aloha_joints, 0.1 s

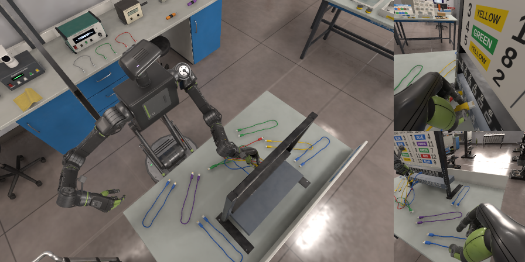R joints -20 63 52 102 112 -90 6, 332 -425 287, -12 63 -77, 98 18 -1, 14, tips 15 26 124, 15 68 125, 7 43 74, -10 41 66, -22 39 59. L joints 50 1 -30 76 -27 -102 117, 662 183 206, 65 0 -76, 0 -100 0, 2, tips 16 -34 124, 16 -57 126, 6 -45 62, -10 -43 56, -22 -42 51. Torso joints 451. Base. Camera 808 -284 1322, -40 30 -87, 67 74 -6
[0.878, 0.025, -0.524, 1.321, -0.463, -1.772, 2.047, 0.02, 0.016, -0.034, 0.124, 0.016, -0.057, 0.126, 0.006, -0.045, 0.062, -0.010, -0.043, 0.056, -0.022, -0.042, 0.051, -0.356, 1.101, 0.905, 1.782, 1.947, -1.575, 0.103, 0.15, 0.015, 0.026, 0.124, 0.015, 0.068, 0.125, 0.007, 0.043, 0.074, -0.010, 0.041, 0.066, -0.022, 0.039, 0.059, 0.451, 0.000, 0.000, 0.000]

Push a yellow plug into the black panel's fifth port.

[0.885, 0.021, -0.521, 1.294, -0.463, -1.749, 2.055, 0.00, 0.017, -0.051, 0.119, 0.019, -0.040, 0.119, 0.006, -0.045, 0.062, -0.010, -0.043, 0.056, -0.021, -0.041, 0.051, -0.356, 1.101, 0.906, 1.782, 1.947, -1.576, 0.103, 0.14, 0.015, 0.026, 0.124, 0.015, 0.068, 0.125, 0.006, 0.043, 0.074, -0.010, 0.041, 0.066, -0.021, 0.039, 0.059, 0.451, 0.000, 0.000, 0.000]
